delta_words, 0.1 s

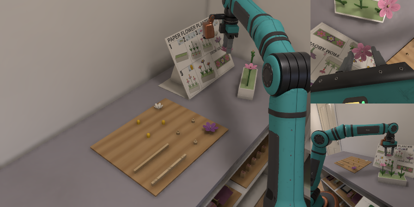R 320 613 1293, -1 100 0, 7 0 -100, 51. Camera 819, -1 58 81, 100 1 0

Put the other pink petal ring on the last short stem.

R right 69 up 17 away 28 ccw 4 close 5
